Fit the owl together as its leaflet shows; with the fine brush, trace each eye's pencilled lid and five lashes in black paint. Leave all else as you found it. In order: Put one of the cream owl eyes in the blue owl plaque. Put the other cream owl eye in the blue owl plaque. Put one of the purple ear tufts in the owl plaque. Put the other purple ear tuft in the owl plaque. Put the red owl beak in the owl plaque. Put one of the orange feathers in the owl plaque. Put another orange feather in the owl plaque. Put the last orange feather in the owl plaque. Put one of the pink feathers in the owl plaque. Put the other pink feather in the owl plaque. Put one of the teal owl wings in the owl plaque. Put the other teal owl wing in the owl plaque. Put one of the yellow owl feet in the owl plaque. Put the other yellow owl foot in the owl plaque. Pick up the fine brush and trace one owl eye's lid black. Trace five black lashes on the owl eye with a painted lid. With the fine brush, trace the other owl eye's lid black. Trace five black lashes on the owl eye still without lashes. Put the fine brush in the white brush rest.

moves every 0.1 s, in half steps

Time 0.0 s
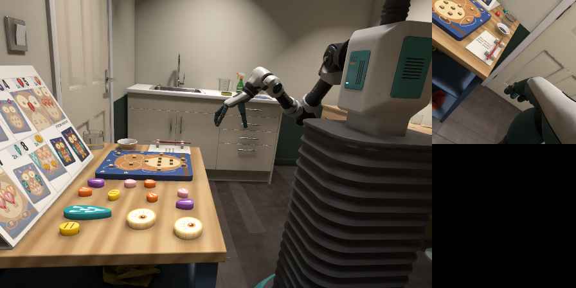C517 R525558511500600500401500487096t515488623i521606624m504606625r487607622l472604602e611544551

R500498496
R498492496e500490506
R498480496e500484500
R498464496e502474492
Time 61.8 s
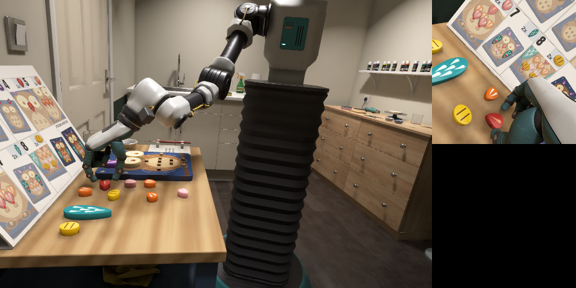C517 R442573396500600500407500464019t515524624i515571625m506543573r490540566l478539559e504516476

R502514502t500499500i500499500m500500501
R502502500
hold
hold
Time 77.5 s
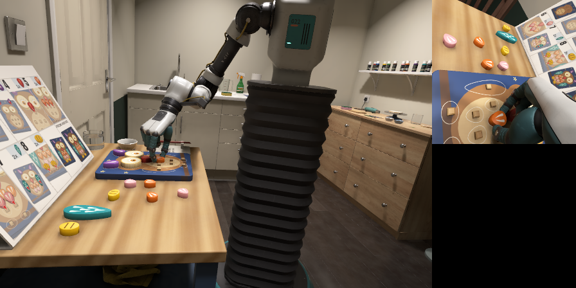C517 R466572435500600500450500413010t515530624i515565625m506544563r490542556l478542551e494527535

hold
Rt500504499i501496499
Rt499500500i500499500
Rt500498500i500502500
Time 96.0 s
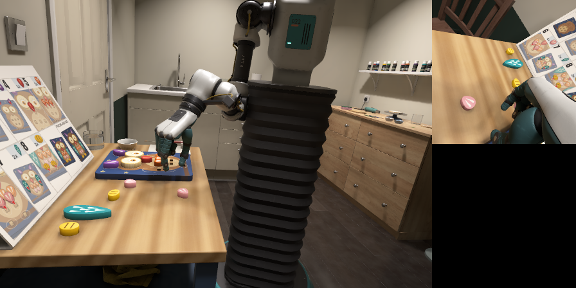C517 R483565404499600501439500420021t515522624i515572626m506543574r490540565l479539559e526537496

R535502445498436500500
R531504451500442498500
R521512469500460498500
R510518486500482500500
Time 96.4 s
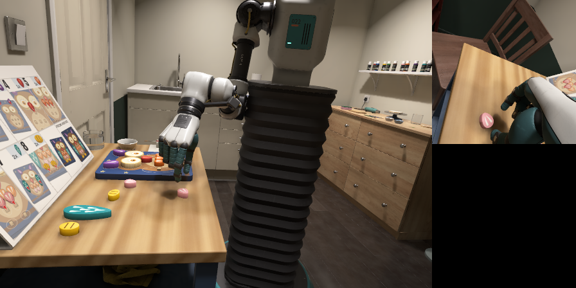C517 R489567395500600500474500403021t515522624i515572626m506543574r490540566l479539560e523536490

R506514498
hold
hold
hold
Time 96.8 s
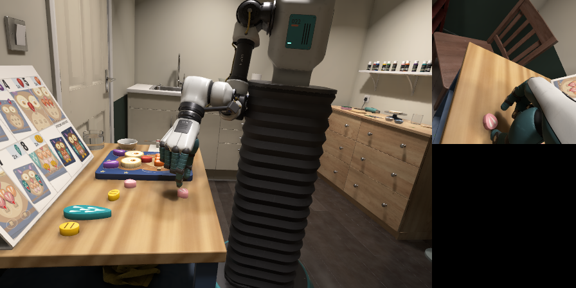C517 R490569394500600500476500403021t515522624i515572626m506543574r490540566l479539560e523536490

R500496500
hold
hold
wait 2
R502516500t500501500i500498499
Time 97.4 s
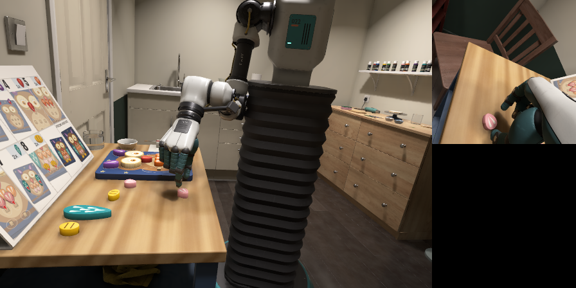C517 R489569394500600500476500403021t515522624i515572626m506543574r490540566l479539560e523536490

R502534500
R504540500500502500500i500499500
R504530500
R502516502
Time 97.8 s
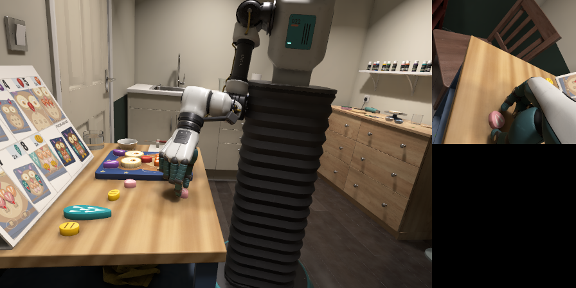C517 R490576394500600500475500403019t515523624i515571625m506543574r490540566l479539560e524536491

R502504502
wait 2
R502498500
Rt500504500i500495500
hold
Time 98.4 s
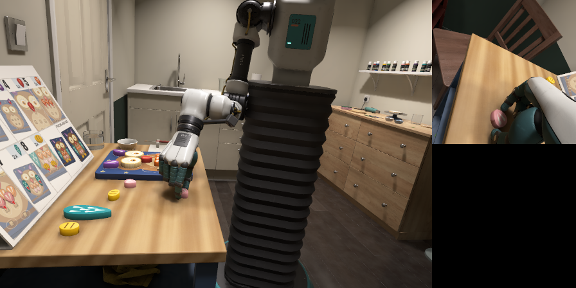C517 R490577394500600500475500403018t515524624i515570626m506543574r490540566l479539560e524536491

Rt500504500i500494500
Rt500504500i500494500
Rt500504500i500494500
Rt500501500i500497499
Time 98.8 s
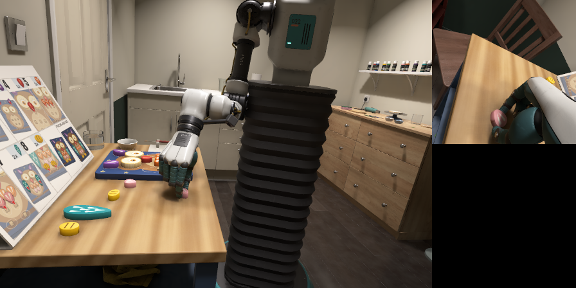C517 R490577394500600500475500403011t515527625i515564626m506543574r490540566l479539560e524536491

Rt501506499i501494498m500500498r500500499l500500499
Rt501509497i501492497m500500497r500500497l501500497
R502494502m500500497
R502474502t501510498i501491498m500500497r500500497l501500497
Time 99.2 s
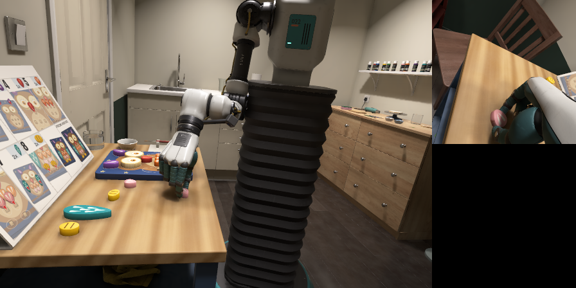C517 R490577394500600500475500403010t515528624i515563625m506544572r491540564l479539558e524536491

R500452504500498500500m500500497r500500497
R496440518500488500500m500500497l500500498
R489444540500476500500m500500497r499500497l500500498
R480462569500460500500
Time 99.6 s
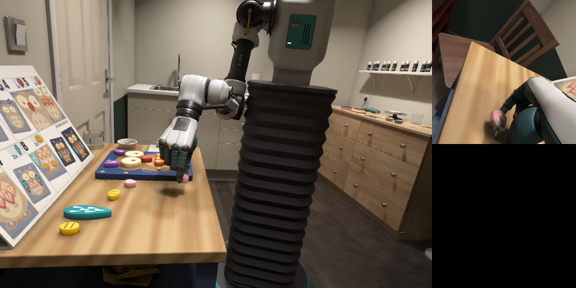C517 R488567398500600500483500401010t515528625i515563626m506544568r490540560l479539555e519536494

R471482593500448500500m500500497r500501497l500501498
R467496605500440500500
R467498605500438500500m500500497r500501498l500501498
R469498605502438498500
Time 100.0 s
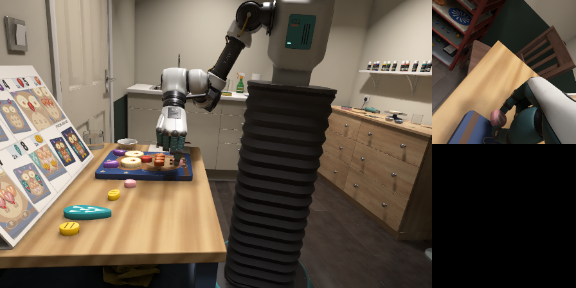C517 R481565417499600499521500402010t515528625i515563626m507544565r490541557l479540552e494530516

R473498601502440498500
R476500591500446498500t500509497m500501499r499502499l500501499
R476502581500452498500
R483510554500468498500
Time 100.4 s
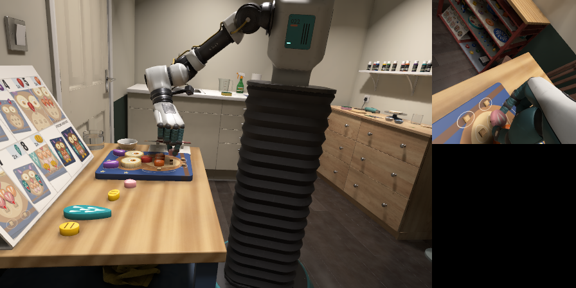C517 R476565436499600499557500418011t515529624i515563626m507545563r490542556l478541551e468505533

R491516526502484500500
R500514506
hold
hold
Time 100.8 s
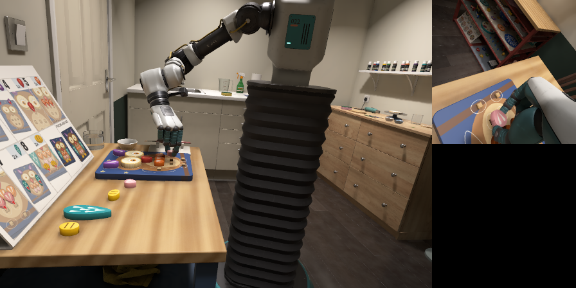C517 R475568440499600500563500422011t515529624i515563626m507545563r490543556l478542551e466503534

hold
R500504498
R500510496500502500500
R502512496
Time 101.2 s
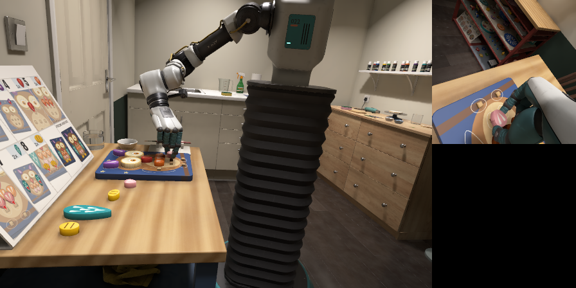C517 R474569439500600500562500421011t515529624i515563626m507545563r490543556l478542551e467504534

R502510498
R502508500
R502506500
R502504498
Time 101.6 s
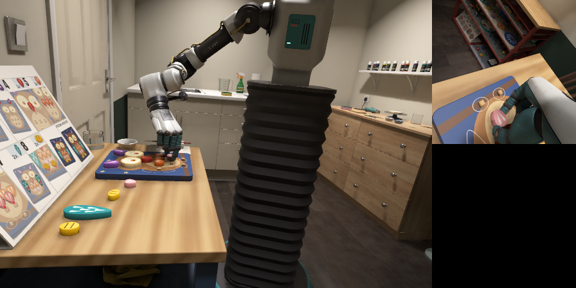C517 R474571439500600500562500421010t515529624i515564626m507545563r490543556l478542551e469507534

R502504498
hold
hold
hold
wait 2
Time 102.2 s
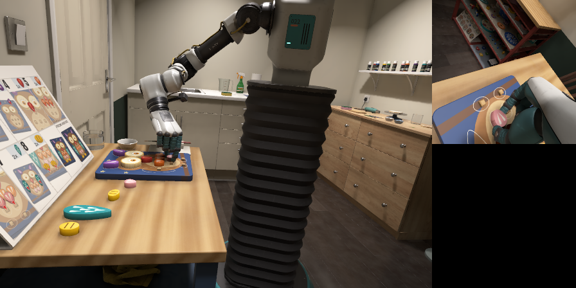C517 R474572439500600500562500421011t515529624i515564626m507545563r490543556l478542551e470508534

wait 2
R502498500t501504500i501495499
R500498502t499500500i500499500
Rt500498500i500502500
R500496500t500496500i500504500
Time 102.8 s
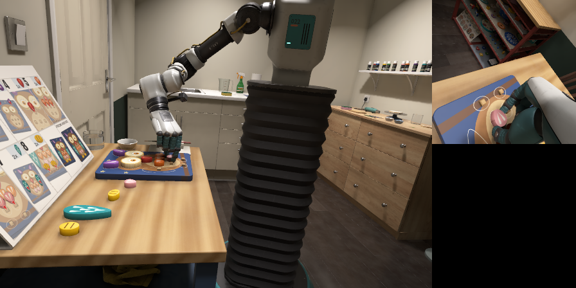C517 R474572440500600500562500421012t515528624i515565626m507545563r490543556l478542551e469507534

R502478496t500496500
R502460492500506500500
R493460474500524500500
R483474454500546500500t500501500i500502500m500499504r500500503l500499503
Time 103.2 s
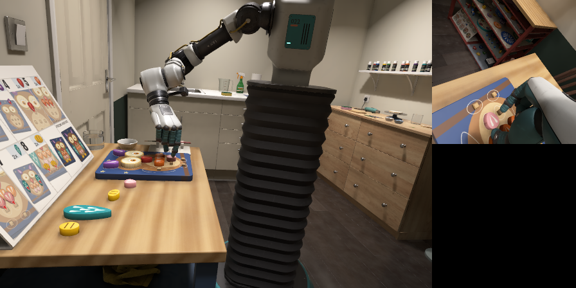C517 R474567439499600500559500420017t515524624i515568626m507545563r490543556l478542551e466503534

R476486437498560500500i500501499m500500506r500499504
R472494433498566500500m500500506r500498507l501498506
R470498433500568500500m500500503
R470498433500568500500m500500502r500501503l500500503
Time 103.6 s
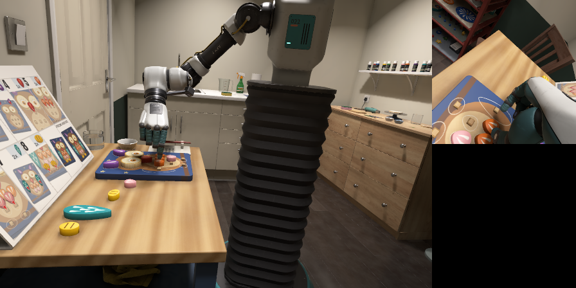C517 R468565425500600500516500401017t515525624i515569625m507544569r490541563l478539557e477518527

R470498433500568502500m500500502r500500502l500500502
R470498433500568502500r500500502
R472498433500568502500m500500502
R472498433500568502500m500500502r500499501l501500501
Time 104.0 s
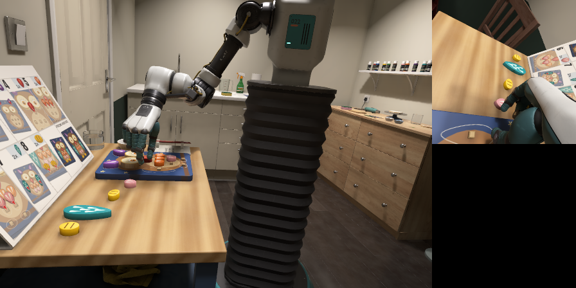C517 R461565412501600500469500405017t515525624i515569625m507544571r490541565l478539559e492529510

R472500435500566502500r500499501
R476504443500558502500m500500502
R485514464500538502500
R494520484500518502500
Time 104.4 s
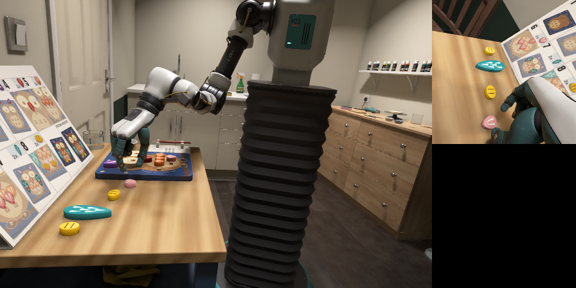C517 R456567400500600499436500423016t515525624i515569625m507544574r490540566l479539559e503531493

R500514498
R502502500500502500500
hold
hold
